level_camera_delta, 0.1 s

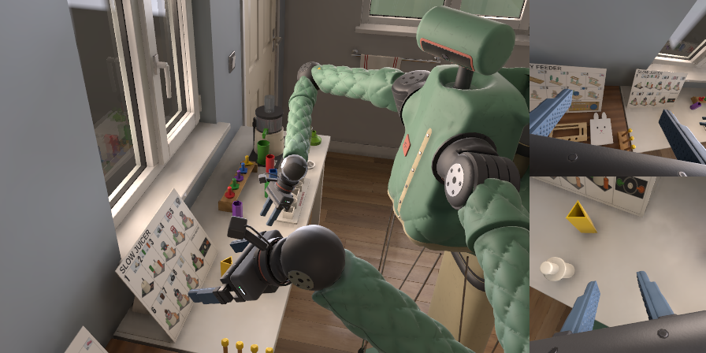R 14 1053 1343, -44 88 -17, -38 -1 93, 48. L -73 575 592, -68 57 47, 50 -10 86, 110. Base. Camera 1230, 0 55 84, 100 -1 0

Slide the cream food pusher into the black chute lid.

R499514441500488500500 L500500500 B500500500
